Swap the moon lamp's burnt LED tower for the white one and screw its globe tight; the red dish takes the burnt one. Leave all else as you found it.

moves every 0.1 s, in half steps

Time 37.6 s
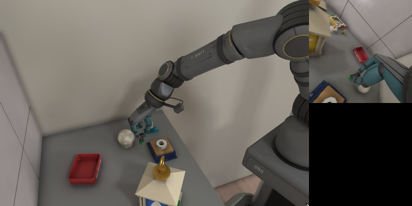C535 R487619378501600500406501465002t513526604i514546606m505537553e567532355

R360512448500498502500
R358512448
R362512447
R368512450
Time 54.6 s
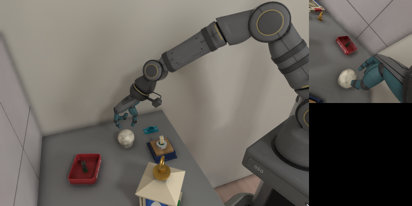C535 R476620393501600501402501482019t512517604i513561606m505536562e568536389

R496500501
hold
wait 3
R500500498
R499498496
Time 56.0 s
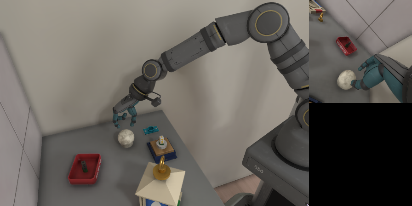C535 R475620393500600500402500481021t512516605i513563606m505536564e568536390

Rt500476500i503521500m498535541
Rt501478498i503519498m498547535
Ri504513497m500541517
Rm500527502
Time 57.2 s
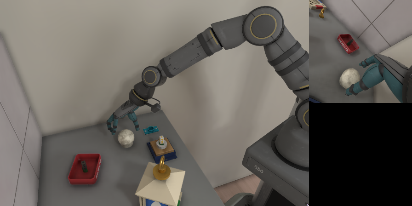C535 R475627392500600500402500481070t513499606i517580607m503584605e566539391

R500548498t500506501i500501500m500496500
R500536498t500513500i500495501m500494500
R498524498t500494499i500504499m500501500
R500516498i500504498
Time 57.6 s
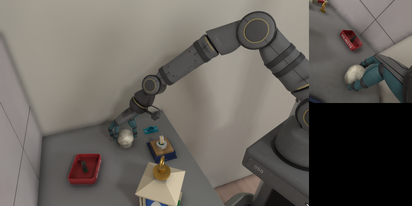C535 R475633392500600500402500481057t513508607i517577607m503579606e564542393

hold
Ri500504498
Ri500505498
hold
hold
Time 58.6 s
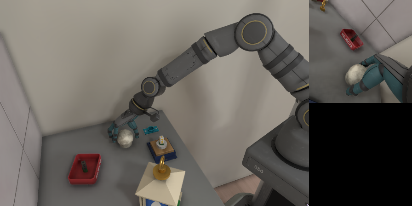C535 R474635392500600500402500481069t513498605i518580607m503580605e563543393

hold
Rt500506501i500503500m500498500
Rt500500499i500506498m500499500
Ri500503499
Rt500502499i500497499m500496500
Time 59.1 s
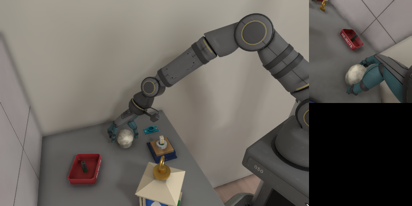C535 R474635392500600500402500481069t513500605i518583606m503579605e563543393

Rt500509500i500489500m500491500
Rt500511500m500489500
Rt500506500i500491499m500495500
Rt500499500i500497500m500500499
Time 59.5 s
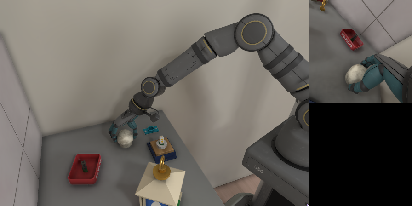C535 R474635392500600500402500481053t513507604i518573606m503572606e563543393

Rt500501500i500501500m500499500
Rt500509500i500498500m500497500
Rt500514499i500494500m500495500
R498496500i500493500
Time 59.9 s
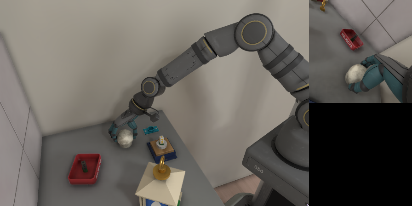C535 R474635392500600500402500481051t513508605i518572606m503572606e563543393

R498490500t500513499i500492500m500493499
R498476500500498500500
R500456498500490500500
R502438498502474500500
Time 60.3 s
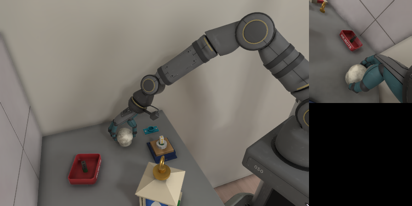C535 R474632392500600500402500480050t513508605i518572606m503571605e564542393

R504422497504448501500
R511416496506426501500
R525420493508410500500
R544434487510402500500
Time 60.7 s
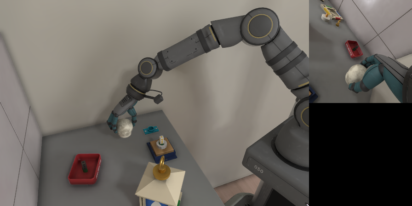C535 R475620392499600503413501450050t513508605i518571606m503571605e568541397

R564454482510398500500
R579472477512396498500
R586486473511394496500
R590492472513392493500
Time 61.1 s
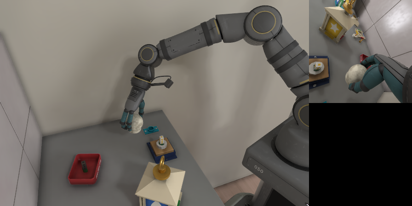C535 R486614389496600508452506413050t513508605i518571606m503571605e571541401

R590496472513392491500
R590498472513394491500
R586500473512400490500
R577508477512410490500
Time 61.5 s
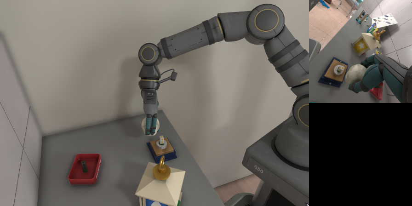C535 R499614385493599513505513401050t513508605i518571606m503571605e572541401

R559526480512426490500
R540540486509446492500
R523548492505468495500
R509544496
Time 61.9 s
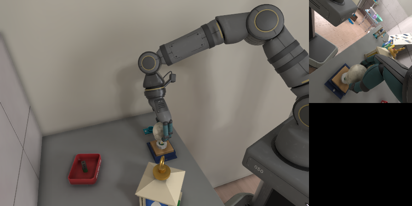C535 R507618383493599516538517409050t513508605i518571606m503571605e571541400

R504536497
R502526498
R500518498
hold
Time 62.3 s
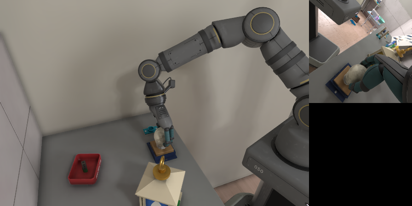C535 R507623383493598516540517410050t513508605i518571606m503571605e569543401

hold
R500502500
R500500500
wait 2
R500502500
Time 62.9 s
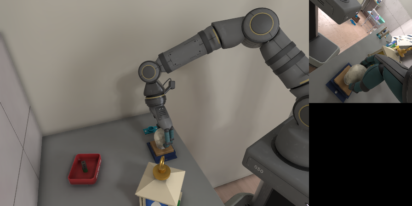C535 R507624383493598516540517410050t513508605i518571606m503571605e569543401

R500506500498498498500
R500510500
R500512500t501513499i499493500
R498510502
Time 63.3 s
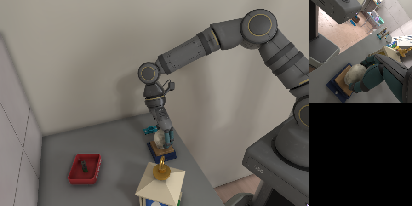C535 R507625383493599515541516410050t513508605i518572606m503571605e569544401

R497508505496500499500
R495504507491500496500
R496502511484500493500
R496502511480500492500
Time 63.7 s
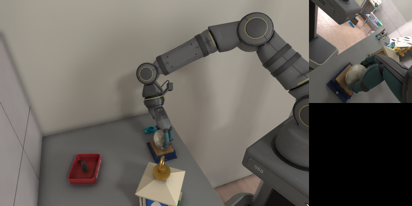C535 R507626384496599510541511410050t513508605i517572606m503571605e568546402

R496502509478500490500
R497504505482500491500
R496506503487500494500
R498504500
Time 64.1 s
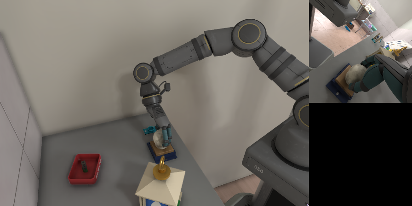C535 R506627385500600500542500409050t513508605i517572606m503571605e566551405

hold
hold
hold
R500502498502518500500t501519498i500489499m501492499
R500500498502540500500t501521497i500487499m501491498
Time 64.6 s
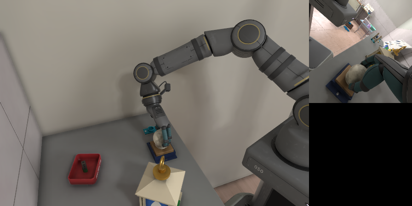C535 R506627385500600500538500408050t513508605i518571606m503571605e566552405

R500500498502570500500t501522497m501490498
R500500498500594500500
R500500498500612500500
R500500498500622500500
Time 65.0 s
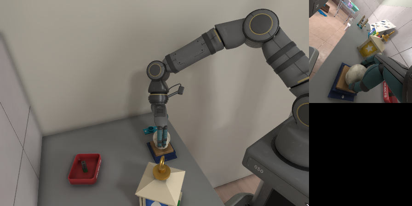C535 R506627384500600500492500400050t513508605i518571606m504571605e573545406

R500500498500626500500
R500500498500628500500
R500502500500628500500
R500502500500628500500
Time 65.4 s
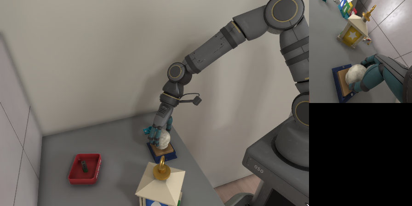C535 R506627384500600500431500427050t513508605i518571606m504571605e583534402

R500502500500628500500
R500502500500626500500
R500500500502608502500
R500500500502586502500
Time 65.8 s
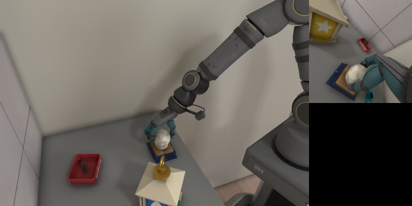C535 R506627384501600500402501483050t512509605i518571606m504571605e587526391

R500500500502568502500
R500500500500560500500
R498500500500556500500
R498500500500552500500
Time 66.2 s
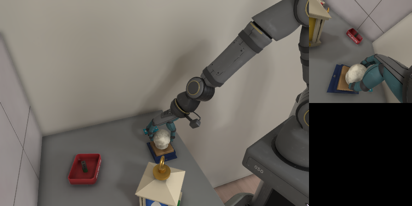C535 R506627384501600500401501516050t514509605i518571606m504571605e585522377

R498500498500548502500
R496498499502548502500e488502425
R496498499502546502500
R496498501502552500500
